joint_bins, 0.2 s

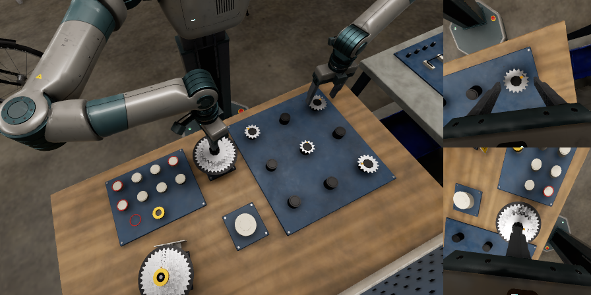R joints 85 37 -94 127 -100 86 166, 477 -132 153, 5 1 -100, -97 -26 -5, 0. L joints 93 67 -124 136 -113 68 -111, 387 338 62, 0 0 -100, 7 100 0, 92. Torso joints 811. Base. Camera 797 -178 799, -42 9 -90, 33 94 -6

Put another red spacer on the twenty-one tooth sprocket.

128 129 128 128 128 128 127 0 128 127 128 128 128 128 129 183 128 128 128 128
